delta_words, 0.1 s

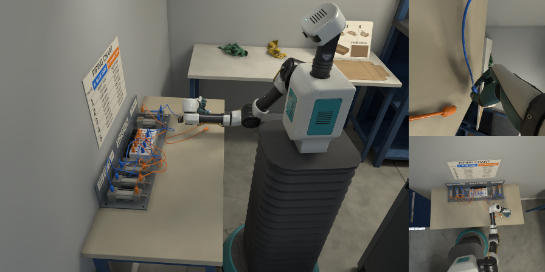R 28 976 1477, 70 65 30, -39 0 92, 2, tips 15 34 124, 16 58 125, 7 44 64, -10 41 57, -21 40 52. Base. Camera 1864, 1 61 79, 100 -2 0

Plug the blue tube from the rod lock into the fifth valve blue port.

R left 9 up 22 near 13 tipnear 4 ccw 2 tipleft 8 close 2t501510497i501491497m500501498r499501499l500501499 B500500500
